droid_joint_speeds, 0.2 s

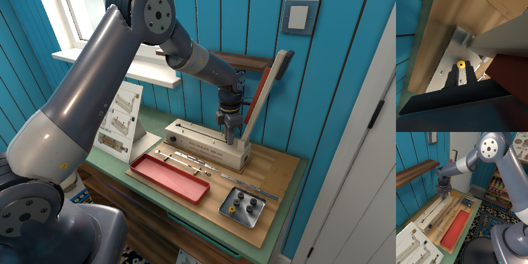R joints 44 58 66 0 56 31, 463 -386 105, 1 0 -100, -97 -25 -1, 18. Torso joints 584. Base. Camera -168 -311 600, 81 4 -59, 1 -100 -6

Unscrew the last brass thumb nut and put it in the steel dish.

[-0.01, 0.01, -0.02, -0.01, 0.00, 1.22, 0.78, 0.000, 0.000, 0.000, 0.00]
